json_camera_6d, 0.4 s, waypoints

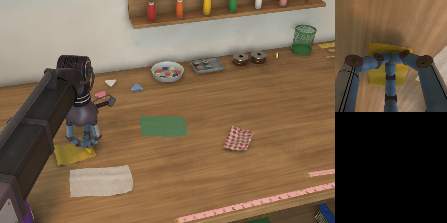R -233 91 1131, 0 80 60, 2 60 -80, 1, tips 0 -10 143, 6 2 141, -8 3 142. Camera 1580, 0 -80 -60
{"arm": {"position": [-0.233, 0.091, 1.131], "rotation": [1.000, -0.014, 0.013, 0.019, 0.597, -0.802], "gripper": 0.001, "thumb": [0.000, -0.010, 0.143], "index": [0.006, 0.002, 0.141], "middle": [-0.008, 0.003, 0.142]}}

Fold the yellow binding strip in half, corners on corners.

{"arm": {"position": [-0.231, 0.092, 1.131], "rotation": [1.000, -0.014, 0.013, 0.019, 0.597, -0.802], "gripper": 0.023, "thumb": [0.000, 0.011, 0.129], "index": [-0.020, -0.012, 0.118], "middle": [0.020, -0.011, 0.119]}}
